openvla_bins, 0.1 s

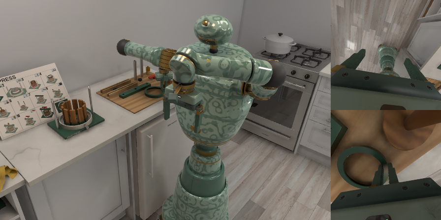R -11 -142 1883, -2 85 52, 96 -14 26, 14. L 53 40 926, -2 85 52, -79 -33 51, 110. Base. Camera 894, 2 -85 -52

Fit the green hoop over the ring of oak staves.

128 125 126 128 128 128 0 128 128 128 128 128 128 255 128 128 128
